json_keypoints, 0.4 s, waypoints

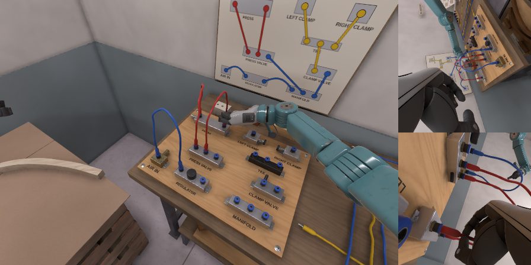R 664 -236 102, 86 31 -41, -27 95 15, 0, tips 17 41 106, 19 56 106, 6 45 63. L 519 321 334, 75 -15 -64, 20 98 -1, 10, tips 18 -29 107, 18 -65 108, 6 -44 74. Base. Head -13 46. Camera 134 -18 583, 68 -15 -72, -22 -98 0
{"right": {"points": [560.9, -273.0, 151.5, 666.3, -245.3, 100.2, 660.9, -226.3, 103.3], "thumb": [17.2, 40.7, 105.8], "index": [19.2, 56.3, 106.1], "middle": [6.2, 45.1, 62.9]}, "left": {"points": [428.9, 339.5, 410.4, 522.2, 335.7, 333.5, 516.3, 306.3, 333.7], "thumb": [17.7, -29.3, 106.6], "index": [17.6, -64.8, 107.6], "middle": [6.0, -43.6, 73.8]}, "base": [0.0, 0.0, 0.000], "head": [-0.219, 0.800]}

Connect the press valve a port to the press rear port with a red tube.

{"right": {"points": [560.5, -273.0, 153.5, 666.1, -245.4, 102.6, 660.7, -226.4, 105.6], "thumb": [18.9, 50.5, 100.1], "index": [20.7, 47.3, 102.5], "middle": [6.1, 46.1, 60.9]}, "left": {"points": [428.9, 339.6, 410.6, 522.2, 335.8, 333.7, 516.4, 306.4, 333.9], "thumb": [17.9, -28.7, 106.5], "index": [17.5, -64.4, 107.6], "middle": [5.7, -44.0, 73.8]}, "base": [0.1, -0.2, 0.000]}
